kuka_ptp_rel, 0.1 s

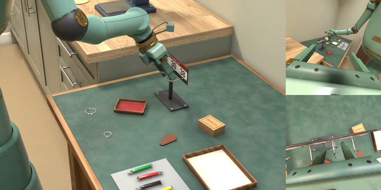R joints -6 28 2 82 160 74 19, 338 -525 126, 23 -45 -86, -60 -76 24, 48. L joints 28 35 -50 81 -69 81 -124, 369 66 352, -19 -98 -7, -98 20 -2, 110. Torso joints 591. Camera -895 -1077 874, 76 39 -52, 46 -89 0

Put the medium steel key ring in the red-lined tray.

R: PTP_REL {A1 0.03, A2 0.05, A3 -0.02, A4 0.03, A5 0.06, A6 0.11, A7 -0.07}
R: GRIP(21.0)
